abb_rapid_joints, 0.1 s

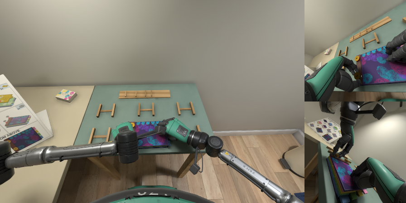R joints -7 42 -33 111 -65 19 88, 360 -33 37, 35 55 -75, 38 65 66, 0, tips 14 49 121, 23 53 126, 3 53 126, -13 47 122, -27 49 109. L joints 40 40 -82 130 6 -105 103, 319 89 50, 0 1 -100, -92 -40 0, 20, tips 15 -29 125, 23 -65 125, 6 -63 125, -10 -40 66, -21 -39 59. Torso joints 333. Base. Head 0 48. Camera 96 0 565, 64 0 -77, 0 -100 0
T_ROB_R: MoveAbsJ [-6.6,42.0,-33.2,110.8,-64.8,18.8,88.3], vmax, fine, tool0;
T_ROB_R: g_MoveTo 0.0;
T_ROB_R: Set_thumb [14.0,49.4,121.2];
T_ROB_R: Set_index [22.7,52.9,126.5];
T_ROB_R: Set_middle [3.4,52.6,126.5];
T_ROB_R: Set_ring [-12.7,46.9,121.6];
T_ROB_R: Set_little [-27.4,48.9,109.3];
T_ROB_L: MoveAbsJ [39.6,39.9,-82.1,129.9,6.1,-104.7,103.0], vmax, fine, tool0;
T_ROB_L: g_MoveTo 19.7;
T_ROB_L: Set_thumb [14.6,-29.3,124.5];
T_ROB_L: Set_index [23.4,-64.9,125.0];
T_ROB_L: Set_middle [5.9,-63.2,125.3];
T_ROB_L: Set_ring [-10.2,-40.2,65.9];
T_ROB_L: Set_little [-20.9,-39.0,59.5];
Set_torso [333.2];
Set_base [0.0,0.0,0.0];
Set_head [-0.1,47.8];

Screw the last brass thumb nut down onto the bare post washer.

T_ROB_R: MoveAbsJ [-5.8,41.7,-34.1,109.2,-65.2,18.9,88.7], vmax, fine, tool0;
T_ROB_R: Set_thumb [15.9,48.1,122.4];
T_ROB_R: Set_index [20.9,44.2,123.5];
T_ROB_R: Set_middle [4.1,46.3,124.3];
T_ROB_R: Set_little [-27.4,48.8,109.3];
T_ROB_L: MoveAbsJ [40.0,40.8,-82.4,130.1,6.1,-102.9,101.5], vmax, fine, tool0;
T_ROB_L: g_MoveTo 4.3;
T_ROB_L: Set_thumb [14.6,-30.3,124.5];
T_ROB_L: Set_index [23.4,-65.9,125.0];
T_ROB_L: Set_middle [6.9,-63.2,125.3];
T_ROB_L: Set_ring [-10.3,-40.7,65.6];
T_ROB_L: Set_little [-20.6,-39.1,59.5];
Set_base [0.0,0.1,0.0];
Set_head [-0.3,47.7];
